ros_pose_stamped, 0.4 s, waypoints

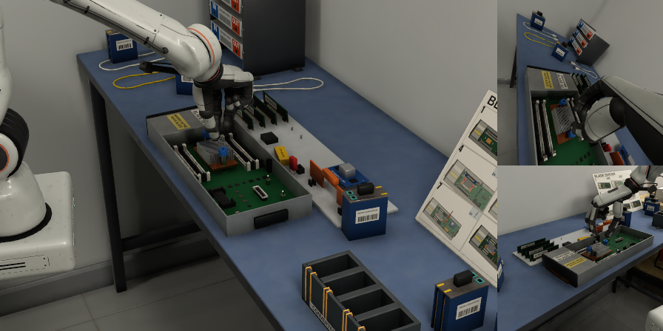R 516 111 985, 6 10 -99, 48 87 11, 25, tips 21 43 177, 34 90 178, 9 90 178, -14 57 94, -30 56 84. Base. Camera 286 -1494 1805, 16 86 -49, 98 -19 -2
pose: {position: {x: 0.5160, y: 0.1109, z: 0.9853}, orientation: {x: 0.250, y: 0.966, z: 0.055, w: 0.016}}
gripper: {position: 0.0255}
thumb: {thumb_x: 0.0208, thumb_y: 0.0433, thumb_z: 0.1767}
index: {index_x: 0.0340, index_y: 0.0901, index_z: 0.1781}
middle: {middle_x: 0.0090, middle_y: 0.0900, middle_z: 0.1776}
ring: {ring_x: -0.0139, ring_y: 0.0571, ring_z: 0.0939}
little: {little_x: -0.0301, little_y: 0.0557, little_z: 0.0844}
base: {forward: 0.0000, left: 0.0000, turn_left: 0.000}

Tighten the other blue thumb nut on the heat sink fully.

pose: {position: {x: 0.5196, y: 0.0980, z: 0.9833}, orientation: {x: 0.033, y: 0.998, z: 0.056, w: -0.001}}
gripper: {position: 0.0261}
thumb: {thumb_x: 0.0212, thumb_y: 0.0432, thumb_z: 0.1759}
index: {index_x: 0.0342, index_y: 0.0899, index_z: 0.1779}
middle: {middle_x: 0.0089, middle_y: 0.0905, middle_z: 0.1776}
ring: {ring_x: -0.0140, ring_y: 0.0571, ring_z: 0.0937}
little: {little_x: -0.0298, little_y: 0.0558, little_z: 0.0839}
base: {forward: -0.0004, left: 0.0001, turn_left: 0.000}
